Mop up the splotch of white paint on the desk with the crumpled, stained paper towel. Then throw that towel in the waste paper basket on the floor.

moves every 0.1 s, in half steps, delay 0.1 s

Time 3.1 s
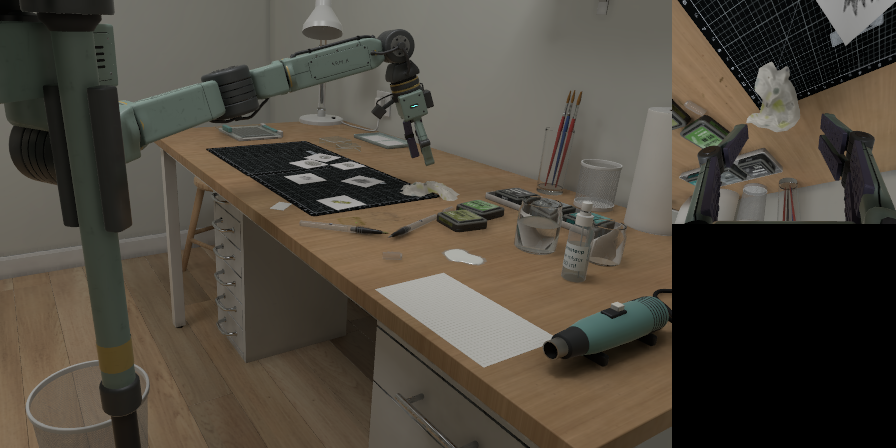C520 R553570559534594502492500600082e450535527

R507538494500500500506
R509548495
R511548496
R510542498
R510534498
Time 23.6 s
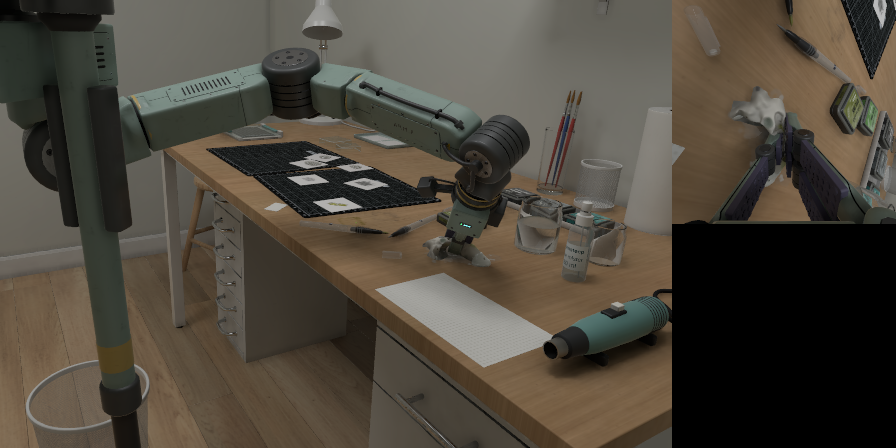C520 R554587466502578562535441573002e483526485

R504500491501500503500
R502500495501500503500
R502500495
R502500495502500501500
R502500495
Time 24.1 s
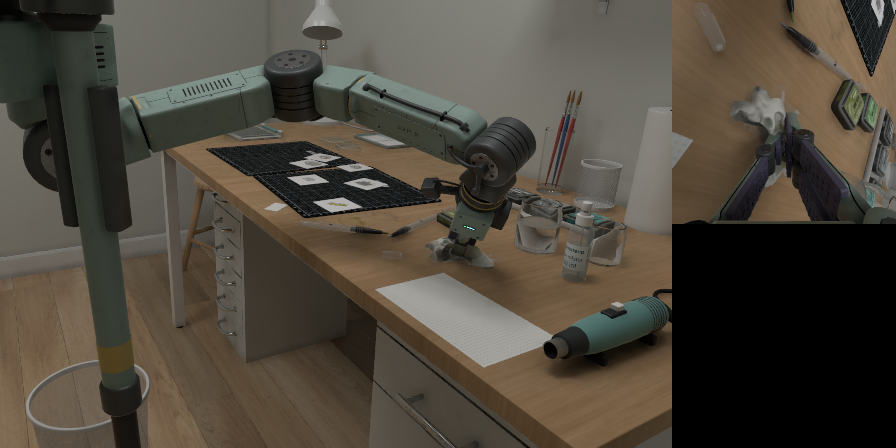C520 R554587464501578563536441572002e485527482

R502500495502500501500
R502500495502500501500
R501500494
R501500494501500503500
R502496495
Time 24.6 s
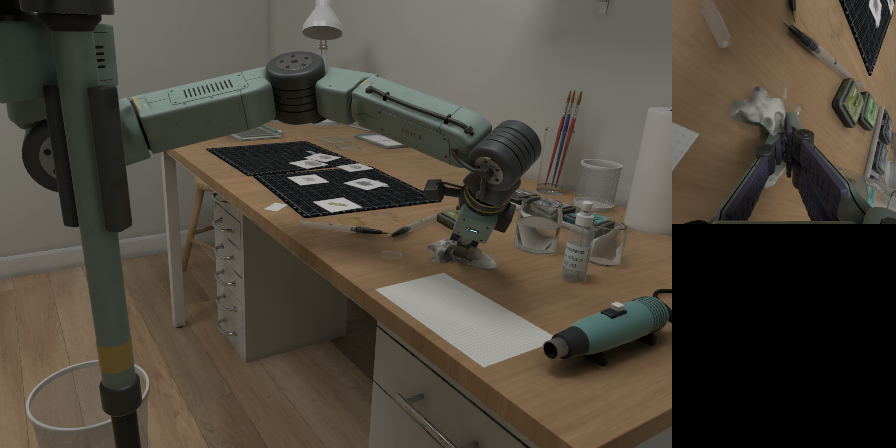C520 R555587463500577564537441572002e485527480

R502484496502502501500
R501468498
R500444500e494468495
R500428500e493462490
R500432500e490464493
